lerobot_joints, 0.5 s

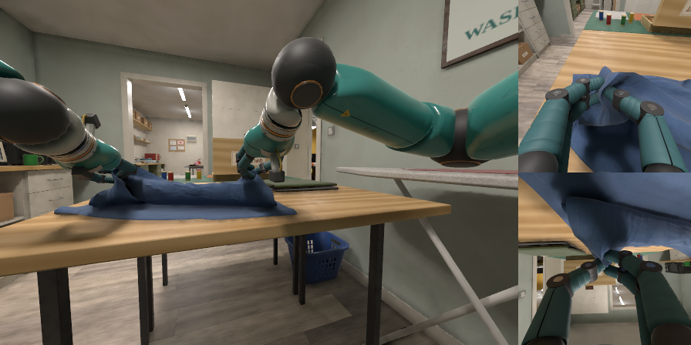R joints 89 61 -51 138 -155 100 171, 558 -138 90, 86 0 -51, 0 100 0, 0, tips 0 -6 143, 12 7 145, -12 5 144. L joints 142 65 -125 120 -163 64 33, 669 171 80, 93 0 -38, 0 -100 0, 0, tips 0 6 142, 12 -8 144, -12 -9 145. Torso joints 322. Base. Camera 175 -27 110, 95 -30 -6, -30 -95 0
{"right_j1.pos": 89.3, "right_j2.pos": 61.2, "right_j3.pos": -50.6, "right_j4.pos": 137.9, "right_j5.pos": -154.5, "right_j6.pos": 99.6, "right_j7.pos": 171.0, "right_grip.pos": 0, "right_thumb_x.pos": 0.0, "right_thumb_y.pos": -5.9, "right_thumb_z.pos": 142.5, "right_index_x.pos": 11.5, "right_index_y.pos": 7.1, "right_index_z.pos": 144.8, "right_middle_x.pos": -11.5, "right_middle_y.pos": 5.4, "right_middle_z.pos": 143.8, "left_j1.pos": 141.8, "left_j2.pos": 64.6, "left_j3.pos": -125.1, "left_j4.pos": 119.6, "left_j5.pos": -162.8, "left_j6.pos": 64.2, "left_j7.pos": 32.6, "left_grip.pos": 0, "left_thumb_x.pos": 0.0, "left_thumb_y.pos": 6.3, "left_thumb_z.pos": 141.8, "left_index_x.pos": 11.5, "left_index_y.pos": -7.8, "left_index_z.pos": 144.3, "left_middle_x.pos": -11.5, "left_middle_y.pos": -8.6, "left_middle_z.pos": 144.5, "t1.pos": 322.1, "forward.pos": 0.0, "left.pos": 0.0, "turn_left.pos": 0.0}

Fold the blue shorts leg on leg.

{"right_j1.pos": 95.9, "right_j2.pos": 60.8, "right_j3.pos": -45.7, "right_j4.pos": 127.4, "right_j5.pos": -146.2, "right_j6.pos": 95.8, "right_j7.pos": 163.6, "right_grip.pos": 0, "right_thumb_x.pos": 0.0, "right_thumb_y.pos": 14.6, "right_thumb_z.pos": 130.2, "right_index_x.pos": 11.5, "right_index_y.pos": -10.7, "right_index_z.pos": 136.2, "right_middle_x.pos": -11.5, "right_middle_y.pos": -9.7, "right_middle_z.pos": 136.0, "left_j1.pos": 142.7, "left_j2.pos": 65.7, "left_j3.pos": -120.8, "left_j4.pos": 113.3, "left_j5.pos": -155.2, "left_j6.pos": 57.8, "left_j7.pos": 24.1, "left_grip.pos": 0, "left_thumb_x.pos": 0.0, "left_thumb_y.pos": -13.6, "left_thumb_z.pos": 129.9, "left_index_x.pos": 11.5, "left_index_y.pos": 8.8, "left_index_z.pos": 136.1, "left_middle_x.pos": -11.5, "left_middle_y.pos": 9.1, "left_middle_z.pos": 135.6, "t1.pos": 321.6, "forward.pos": -0.1, "left.pos": 0.0, "turn_left.pos": 0.0}
